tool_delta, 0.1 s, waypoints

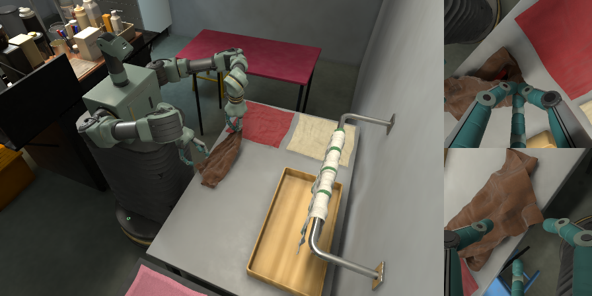R -141 942 839, 52 82 -24, -75 57 33, 79, tips 0 -47 146, 41 24 147, -42 24 147. L 25 872 938, 0 100 0, 58 0 82, 0, tips 0 7 149, 8 -4 149, -8 -4 150. Base. Camera 1769, -3 73 68, 100 4 0

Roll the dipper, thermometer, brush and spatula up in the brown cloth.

R499502499500500500490t500507500i494497500m506497500 L479509497500500500510t500483491i479511487m521511487 B500500500
